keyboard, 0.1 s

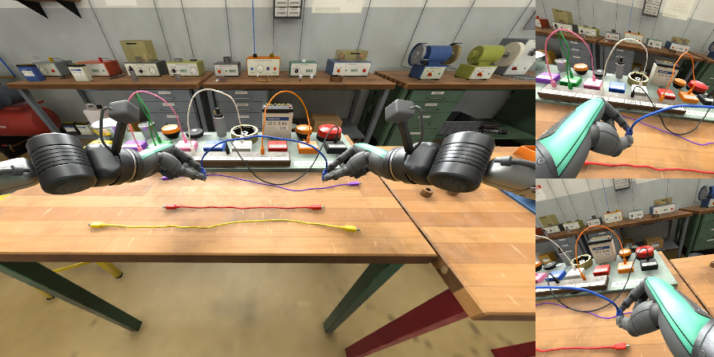R 148 264 343, -67 71 21, 30 0 95, 2, tips 13 32 125, 16 54 126, 7 44 67, -10 41 60, -22 41 54. L -164 264 340, 67 71 22, 32 0 -95, 1, tips 14 -35 125, 16 -58 126, 6 -44 67, -10 -41 59, -22 -41 54. Base. Head 0 27. Camera 1222, 0 64 77, 100 0 0

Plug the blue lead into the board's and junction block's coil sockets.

R> a2 r2 w1 e1 x2 L> d1 r4 w3 q2 x1
